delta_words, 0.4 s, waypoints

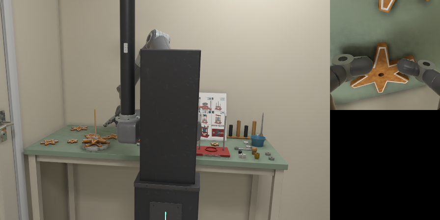R -246 472 1714, -6 96 26, -93 -15 34, 31, tips 0 -28 158, 30 125 157, 0 26 160, -30 122 159. Base. Camera 491, 0 19 98, 100 -2 0

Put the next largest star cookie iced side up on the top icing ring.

R right 1 down 12 tipaway 0 close 14t500505500i500500500m500491500r500502498 B500500500
